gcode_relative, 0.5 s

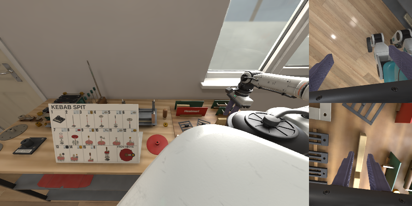R 44 -721 97, 0 0 -100, 60 -80 0, 30. L 248 279 365, 0 0 -100, 0 -100 0, 128. Base. Head -52 38. Camera 123 -68 561, 49 -62 -61, -79 -61 0

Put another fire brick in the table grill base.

T1 G91 G1 X1.4 Y0.7 Z-34.3 A0.0 B0.0 C0.5 S30.4
